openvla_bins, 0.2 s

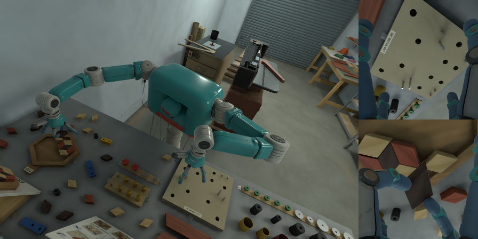R -636 71 937, -18 73 66, -10 -69 72, 27, tips 0 -20 112, 83 0 119, 0 19 112, -84 0 118. L 46 221 765, -19 73 65, -80 -50 33, 126, tips 0 73 123, 73 0 123, 0 -73 123, -73 0 123. Base. Camera 893, 19 -73 -66

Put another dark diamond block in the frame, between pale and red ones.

110 140 125 128 127 127 24 128 128 128 128 128 128 128 128 128 128 128 128 128 128 128 128 128 128 255 128 128 128 128 128 128 128 128 128 128 128 128 128 128 128
